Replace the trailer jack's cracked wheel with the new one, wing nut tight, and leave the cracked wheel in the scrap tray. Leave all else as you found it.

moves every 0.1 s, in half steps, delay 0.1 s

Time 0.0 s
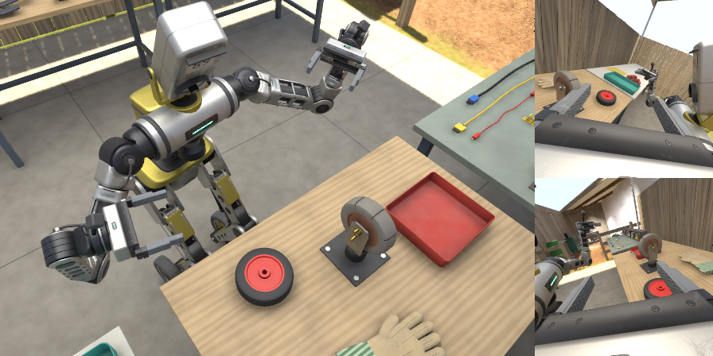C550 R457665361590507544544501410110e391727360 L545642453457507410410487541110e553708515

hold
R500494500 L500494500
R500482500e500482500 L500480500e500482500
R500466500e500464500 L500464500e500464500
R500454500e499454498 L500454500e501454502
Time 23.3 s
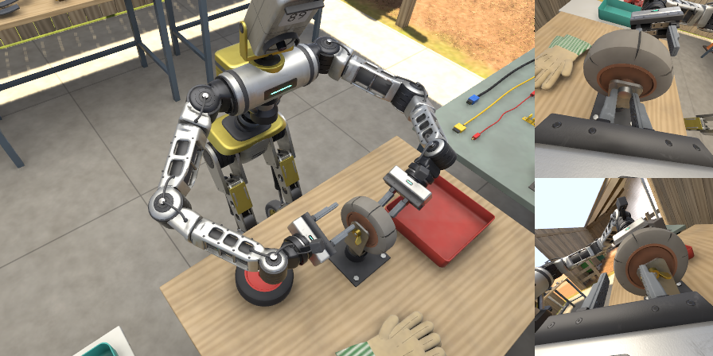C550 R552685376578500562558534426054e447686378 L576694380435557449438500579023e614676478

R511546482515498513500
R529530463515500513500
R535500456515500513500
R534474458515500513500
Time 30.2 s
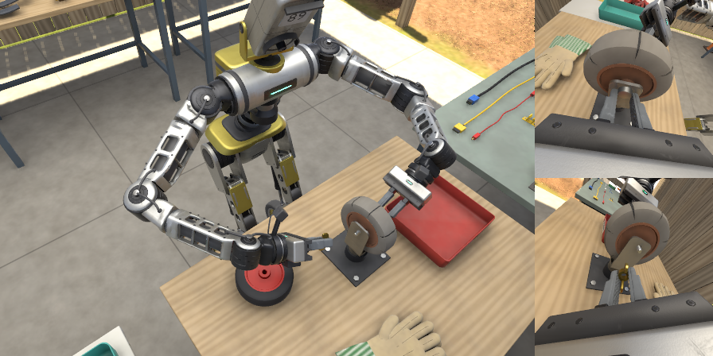C550 R543698366589534530545434440017e431683383 L576694380436557449438500578023e614676478

R468522521514538546500
R469524523514538546500
R470528525514538546500
R470530525514538546500
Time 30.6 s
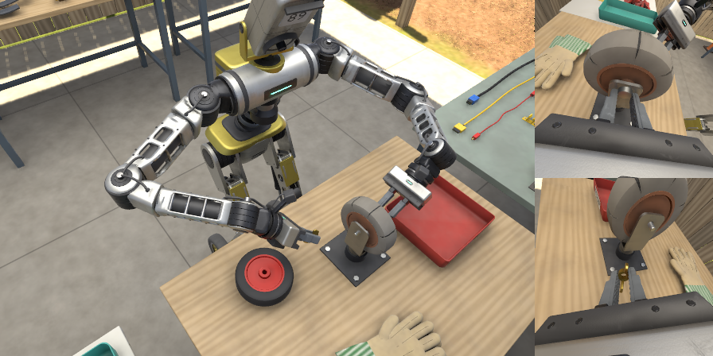C550 R536703371578562510544457421017e424673384 L576694380436557449438500578023e614676478

R470532527514540544500e518484487
R469534529514540544500e534482482
R470534531514538544500
R470534531514538546500
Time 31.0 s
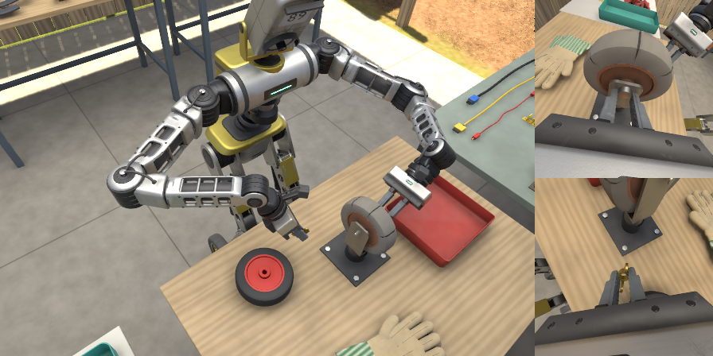C550 R530710377554584498529479407017e428669381 L576694380436557449438500578023e614676478

R468534532514540546500
R469532534514538544500
R472528530512534541500
R475526527509530535500
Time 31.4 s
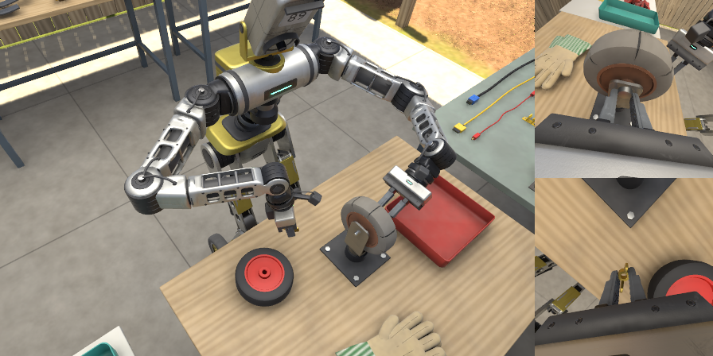C550 R523717384521598496505495400017e440668377 L576694380436557449438500578023e614676478

R481534522507522525500
R489542514505512515500
R496538506
R498528501
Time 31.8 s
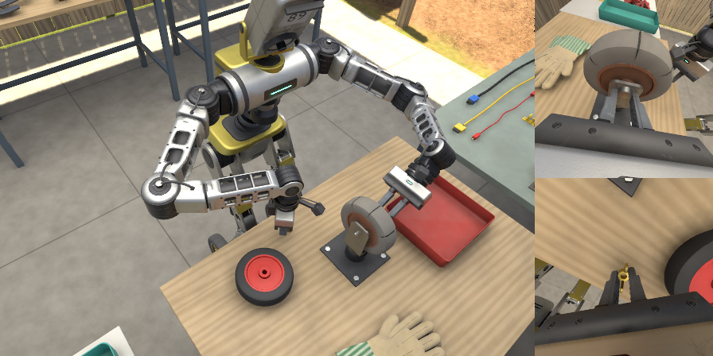C550 R519725389500600500489500401017e448670375 L576694380436557449438500578023e614676478

R500516500500500500500
hold
hold
hold
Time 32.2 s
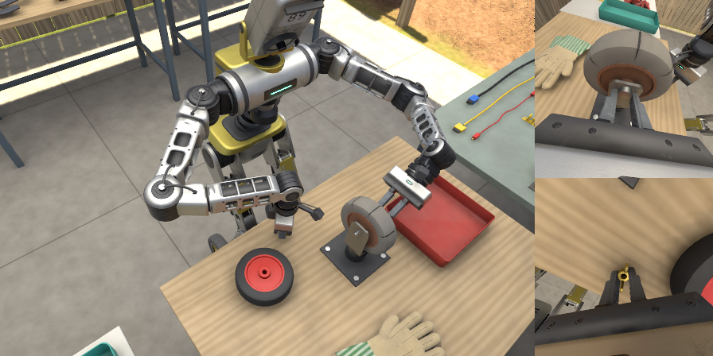C550 R519729389499600500488500401017e448672375 L576694380436557449438500578023e614676478

R500500500500500500540
R500500500500500500540
R500500500500500500537
hold
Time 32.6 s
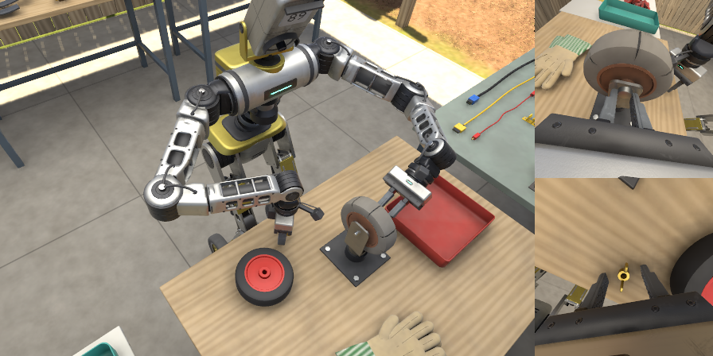C550 R519729389499600500488500401057e448672375 L576694380436557449438500578023e614676478

hold
hold
R500484500
R500460500
R510434498498506495500
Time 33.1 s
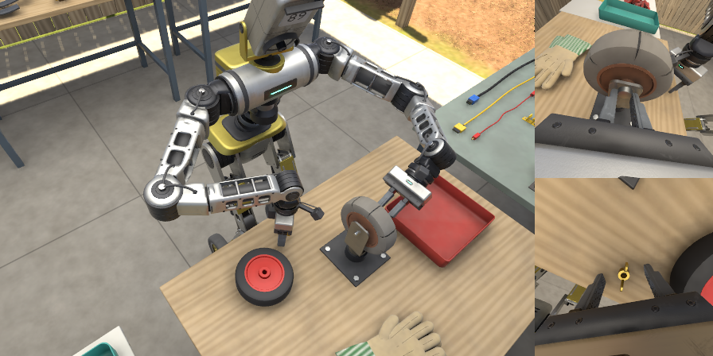C550 R519728389499600500489500401068e448671375 L576694380436557449438500578023e614676479

R523414496494516487500
R537402494488526479500
R550402490485532472500e517456499
R559406489484536470500
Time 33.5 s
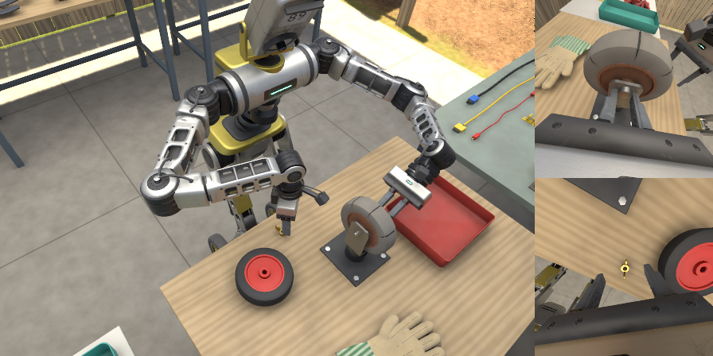C550 R523710388509599495477497403068e449664375 L576694380436557449438500578023e614676478

R566412490481538469500
R572420494481540469500
R579426495482540466500
R581432494483538468500
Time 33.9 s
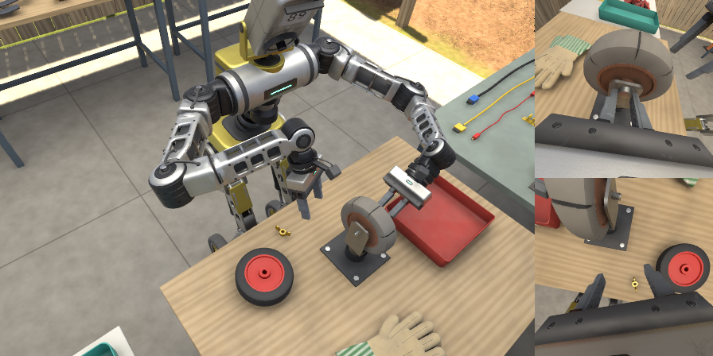C550 R538690386528593476449493414068e457656374 L576694380436557449438500578023e614676478

R583436495481536469500
R577454491483532473500
R566480485487526477500
R551504477493516485500
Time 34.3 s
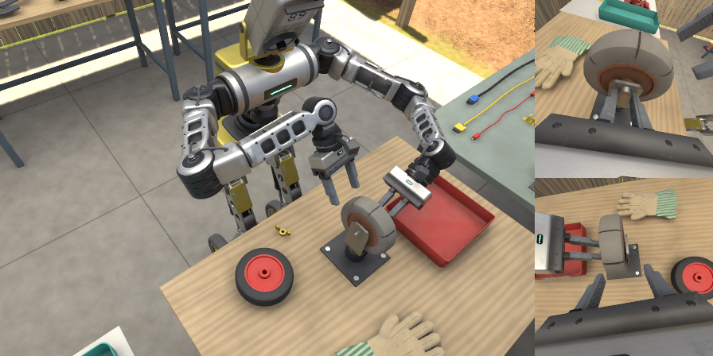C550 R556677385538581455426497432068e473649376 L576694380436557449438500578023e614676478

R534526473
R521536475499500498500
R517534479
R511522486
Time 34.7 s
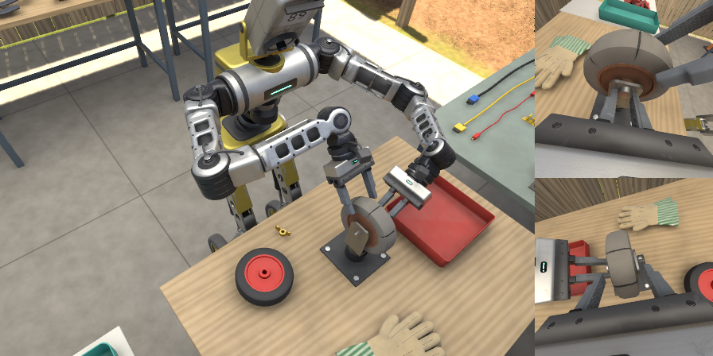C550 R564681379540577450422500438068e478652377 L576694380436557449438500578023e614676479

R504510494e498496501
Re498494501
hold
hold
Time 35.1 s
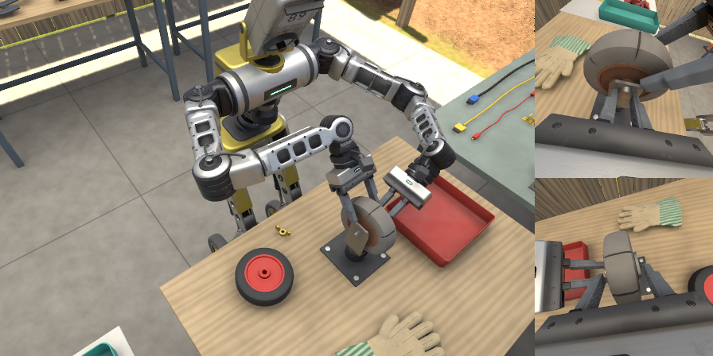C550 R566683377540577450422500438068e478653377 L576694380436557449438500578023e614676478

R500500500500500500460
R500500500500500500460
R500500500500500500460
R500500500500500500490
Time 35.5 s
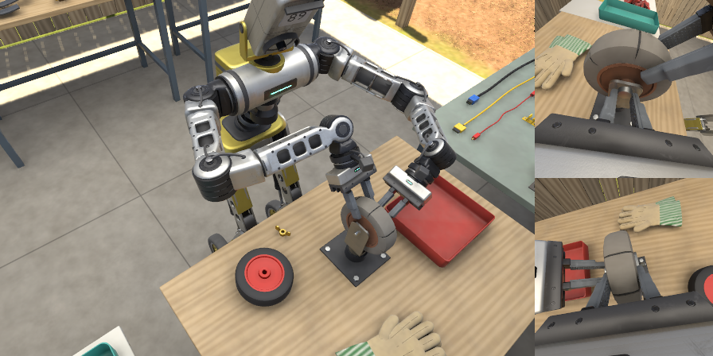C550 R566683377540577450422500438043e478653377 L576694380436557449438500578023e614676478

R500500500500500500490 L503500503
R500500500500500500490 L510500507
R500498500 L517500512
L524500520
L538500531
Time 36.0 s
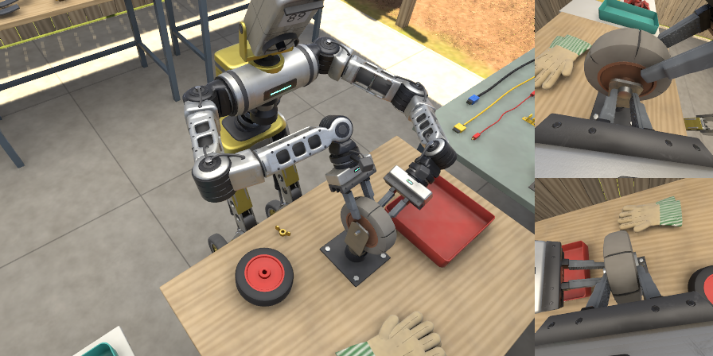C550 R566684377540577450422501438044e478653377 L578694382436557449438500578023e615676481

L544498535
L551498539
L555500543
R498484505 L555498548
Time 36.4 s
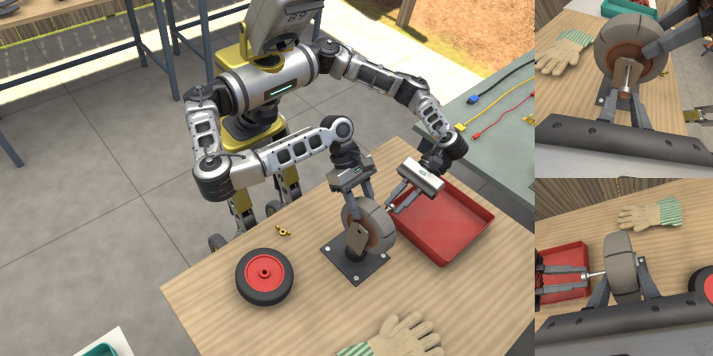C550 R566684377540577450422501438044e478653377 L588694389436557449438500578023e618676486

R492458512 L555496552
R485432520 L554488561e518488553
R481414526 L553478577
R479406527 L551468589
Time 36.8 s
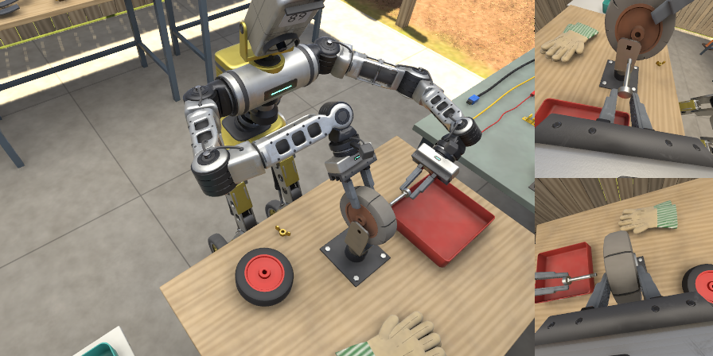C550 R563674380540577450422500438044e478649377 L600692401436557449438500578023e622675497

R481404526 L551464593
R494418525494492501500 L549466594
R520438524482476504500 L549466594
R543464522475466507500 L551466593
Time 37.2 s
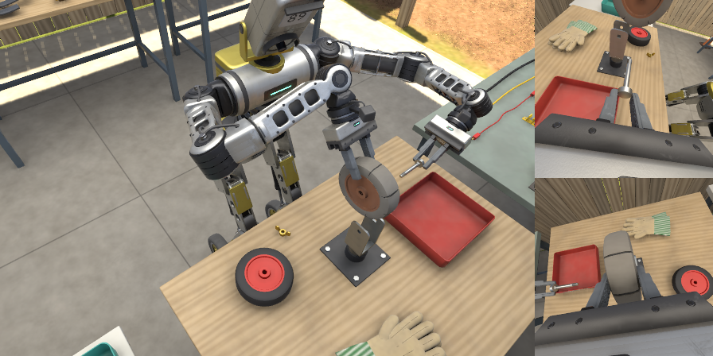C550 R561655386541576450425497434044e479639380 L611685422436557449438501578023e624673514

R558486515471460509500 L551466593
R562498511471458509500 L550466591
R561500514471456509500 L547468588
R562500516471456509500 L543470579
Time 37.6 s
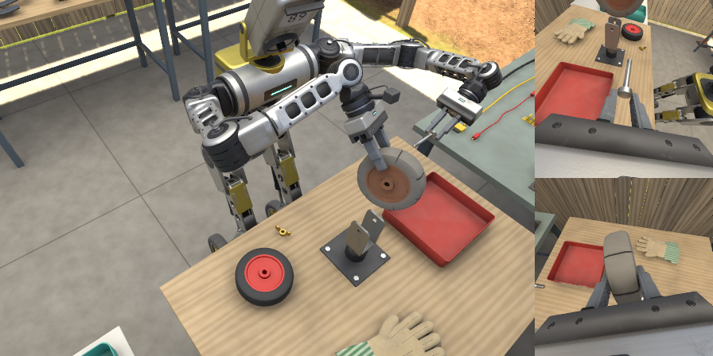C550 R574652389552569449449477417044e485636383 L623677443436557449438500578023e623669529

R562500516471456509500 L537474567
R562504516469456510500 L529480553
R562512516469456510500 L520486539
R562520516471458509500 L513492523
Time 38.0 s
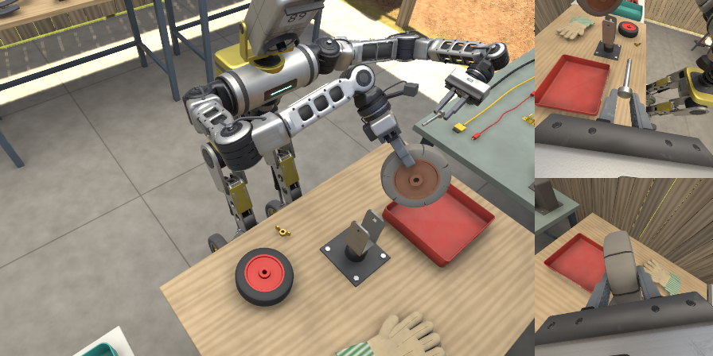C550 R588653393563562454482454413044e490637385 L630672457436557449438500578023e622667536

R562530516471458509500 L504496509
R562540516471456509500
R560548516472456511500
R558552517471456509500e527522507
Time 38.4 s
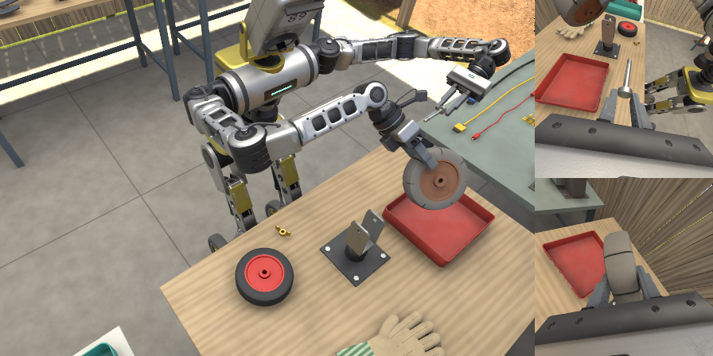C550 R602661396572559464514436424044e497641387 L631671459436557449438500578023e621667537

R560554516471456509500e529522511
R558556517471456509500e533526514
R558556517471458509500
R558554517471458509500
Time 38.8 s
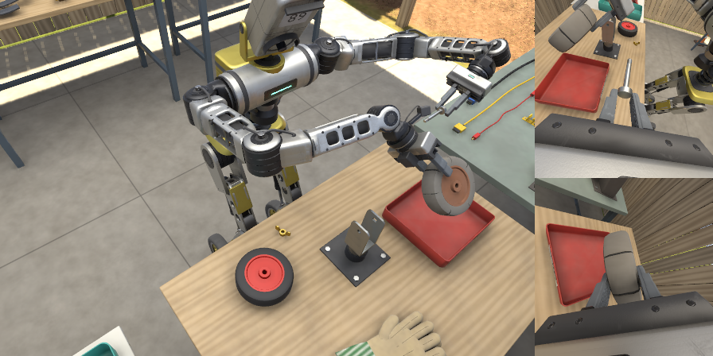C550 R615674400578558477542424449044e503647389 L631672459436557449438500578023e621667537

R557552518471458509500
R551548516475462507500
R543540513478468505500
R531530510482476504500
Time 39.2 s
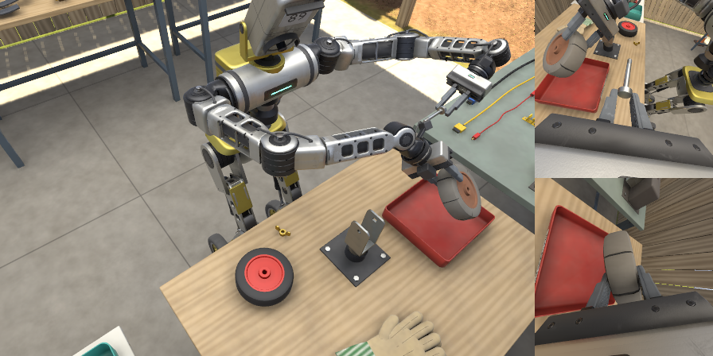C550 R628685404579560489558421481044e512653395 L631672459436557449438500578023e621667537

R520520506488482503500
R512512503494490501500
R507504501497496499500
R503500501497498499500
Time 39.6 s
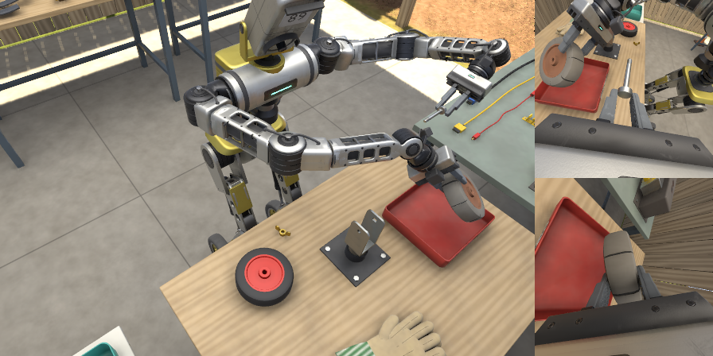C550 R632690405578562493561421494044e517657400 L631672459436557449438500578023e621667537

hold
hold
hold
R500518500
R501540502501500497500
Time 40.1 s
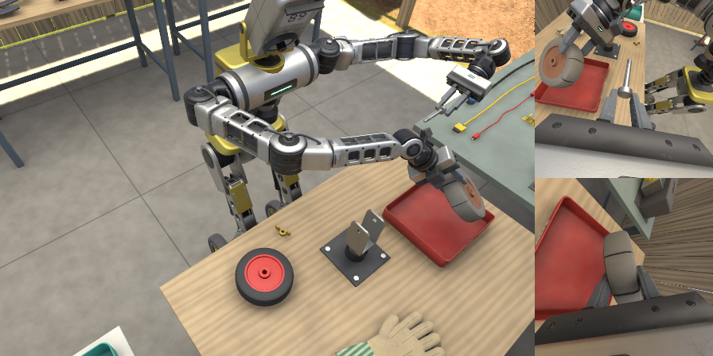C550 R632690405578562493562422495044e518657400 L631672459436557449438500578023e621667536

R501552502
R503550501
R500540500
R500528500
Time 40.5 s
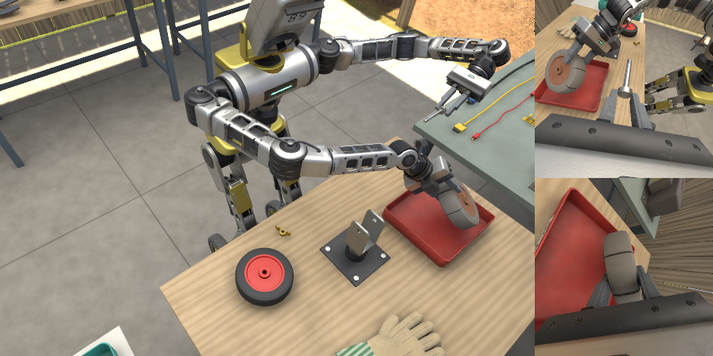C550 R633701405579562493561421494044e518663400 L631672459436557449438500578023e621667537

R500520500
R501516502
R500506500
hold
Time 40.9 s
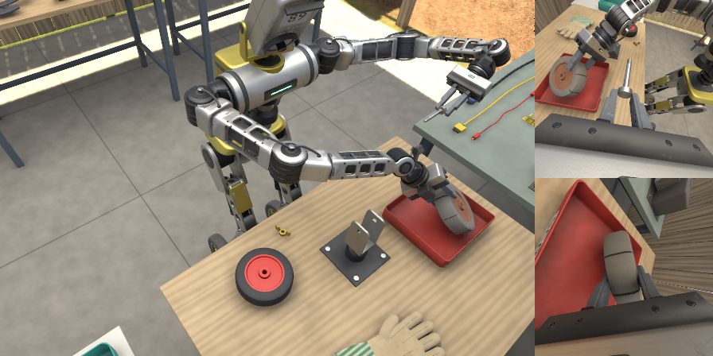C550 R633707405578562493561421494044e518666400 L631672459436557449438500578023e621667537

hold
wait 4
R500498500499500498540
R500498500499500498540
R500498500500500500540
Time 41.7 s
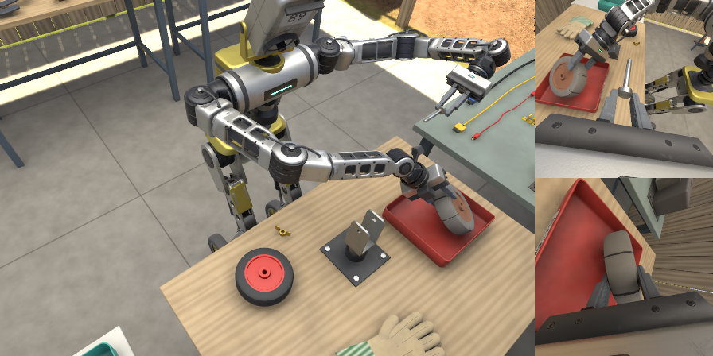C550 R633707405579562493561421494048e518666400 L631672459436557449438500578023e621667537

R499500498500500500530
R500500500
hold
R496510495501500506500
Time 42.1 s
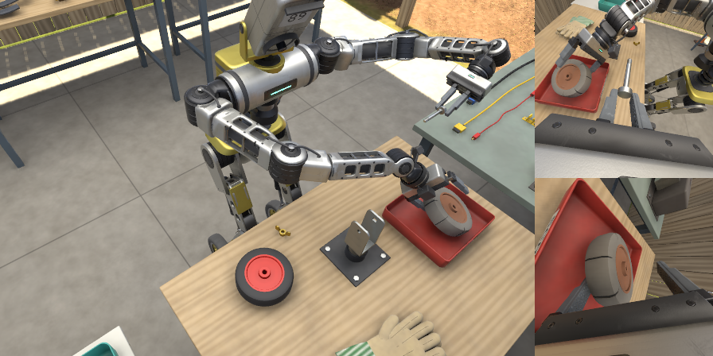C550 R633706405579561493561421495110e518666400 L631672459436557449438500578023e621667537

R490528487500500520500
R486538489502498528500
R483538497503498525500
R483530501502500519500
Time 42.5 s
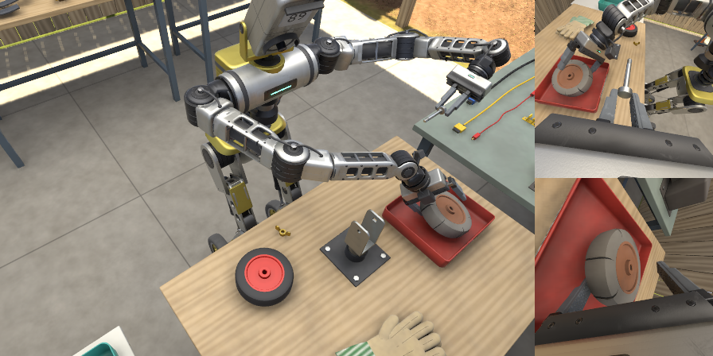C550 R631712403571571494570429494110e520667403 L631672459436557449438500578023e621667537

R486520502500500515500
R487514501500500509500
R487508500
R487504500
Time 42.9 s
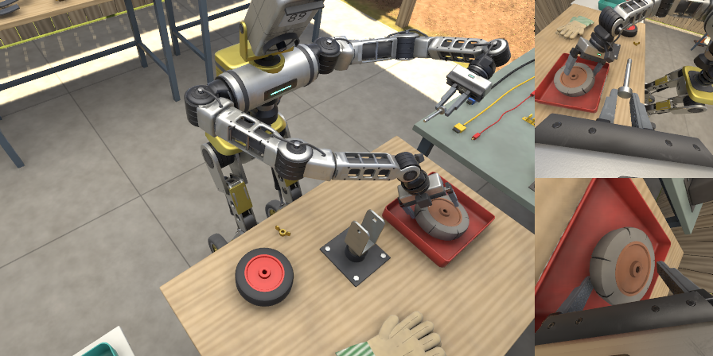C550 R628717404562578495578438494110e522668405 L631672459436557449438500578023e621667537

R487502501
R489500501
R488498499
R486492502
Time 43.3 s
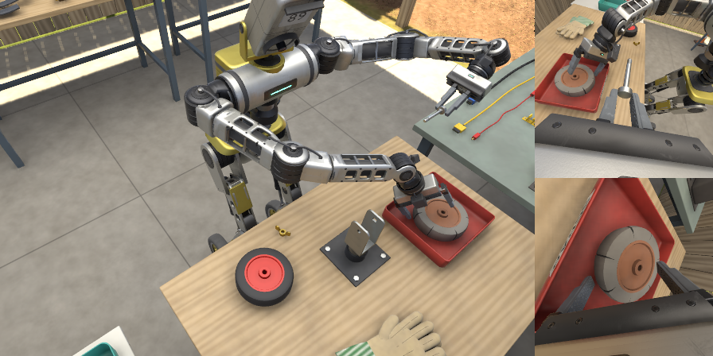C550 R625718403562578495578437494110e519667402 L631671459436557449438500578023e621667537

R481480502
R481466502
R480454500
R477440502
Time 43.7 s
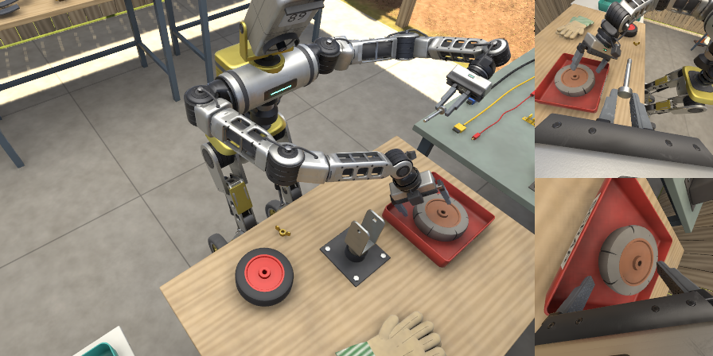C550 R621713404562578495578437494110e516664398 L631671459436557449438500578023e621667537

R470424503
R460418499500502500500
R447418494500506500500
R428426482499510498500
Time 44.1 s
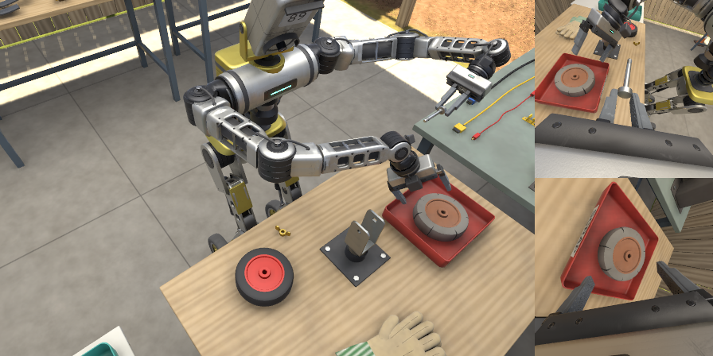C550 R615697404562578494578437494110e510655392 L631671459436557449438500578023e621667537

R412440472498514495500
R400450464497518493500e406460457
R394456460497518493500e397462463
R391462459498520495500
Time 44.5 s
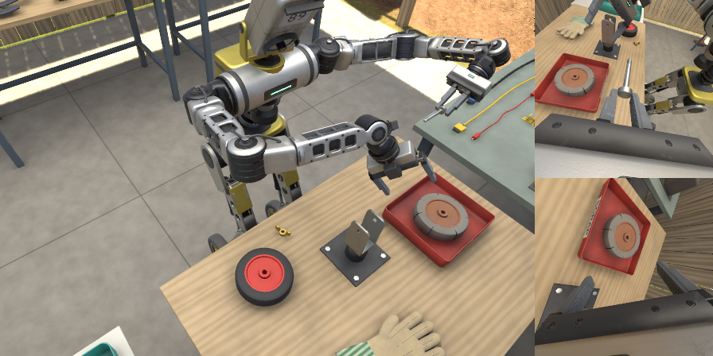C550 R596683398564575486574434487110e492645383 L631671459436557449438500578023e621666537

R390468456498520495500
R391476453497522493500
R390484447497522493500
R391496444497522493500
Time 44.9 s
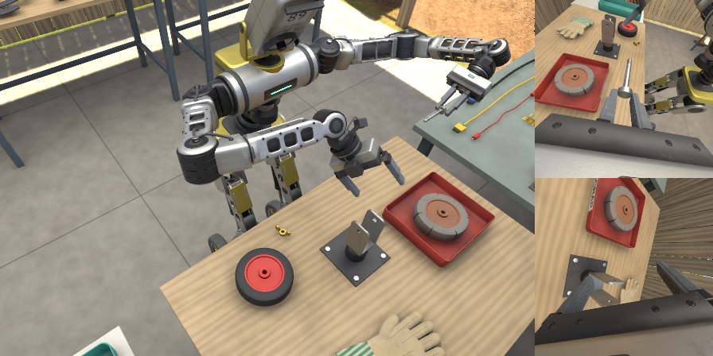C550 R569675388566570473566429477110e462642377 L631671459436557449438500578023e621666537

R391510440497522493500
R395522438497522493500e387532512
R398532436497522493500e391536521
R402538435497522493500e396544528
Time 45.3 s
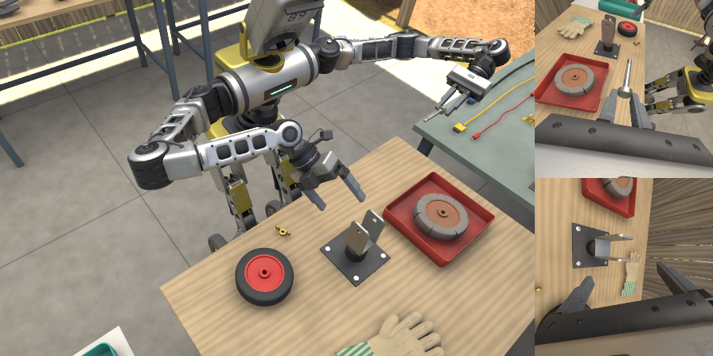C550 R548677376565566461558425469110e443646378 L631672459436557449438500578023e621666537

R404544434497522493500e404550535
R408544439497520493500e410544543
R413540443498518495500
R421536448498518495500
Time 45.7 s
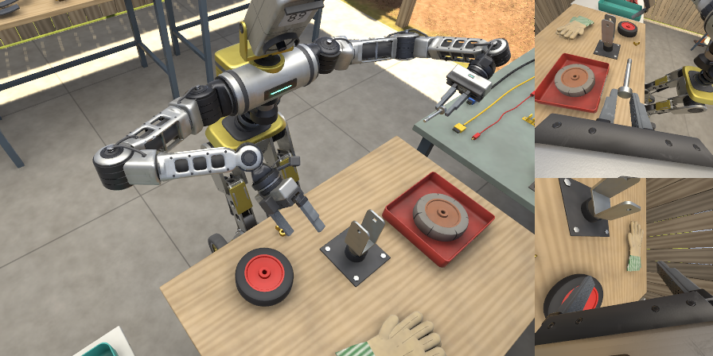C550 R526686362562561450548420463110e421657386 L631671459436557449438500578023e621666537

R436530457498514495500
R452522467498510496500
R465516476499508498500
R478510486500506500500
